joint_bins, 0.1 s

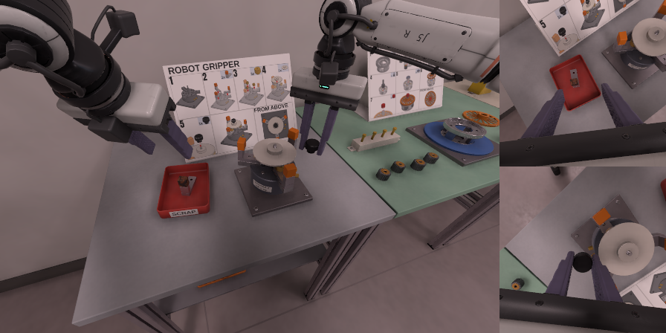R joints 103 26 -93 71 -80 97 -103, 551 -158 168, -1 0 -100, 52 86 0, 32. L joints 107 48 -85 120 -96 86 62, 482 153 219, 47 -9 -88, -20 -98 0, 70. Torso joints 361. Head -1 43. Camera 153 -1 475, 73 -2 -68, -2 -100 0

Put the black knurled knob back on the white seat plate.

128 115 130 113 128 131 93 1 128 130 128 129 128 128 127 139 128 128 128
